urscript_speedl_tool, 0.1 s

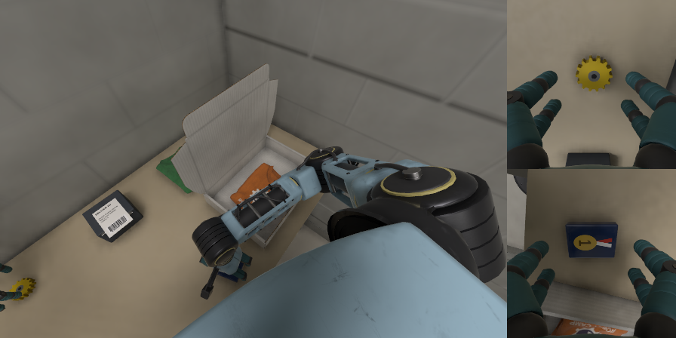R -70 602 106, 0 100 0, -94 0 33, 91, tips 18 -54 131, 19 53 131, -19 53 132, -19 -53 131. L -659 605 47, 1 100 0, -75 1 66, 72, tips 18 44 131, 19 -44 131, -19 -45 131, -19 44 131. Base. Head -34 54. Camera 671, 0 81 58, 100 0 0

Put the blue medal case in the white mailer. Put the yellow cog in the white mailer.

speedl(in_tool([0.004, 0.003, 0.006, 0.00, 0.00, 0.00]), a=5) # right
rq_move(47) # right
set_thumb([0.000, 0.000, 0.000]) # right
set_index([0.000, 0.000, 0.000]) # right
set_middle([0.000, 0.000, 0.000]) # right
set_ring([0.000, 0.000, 0.000]) # right
speedl(in_tool([0.002, 0.003, 0.004, 0.00, 0.00, -0.06]), a=5) # left
rq_move(89) # left
set_thumb([0.000, 0.000, 0.000]) # left
set_index([0.000, 0.000, 0.000]) # left
set_middle([0.000, 0.000, 0.000]) # left
set_ring([0.000, 0.000, 0.000]) # left
set_base([0.000, 0.000, 0.00])
set_head([0.00, 0.00])
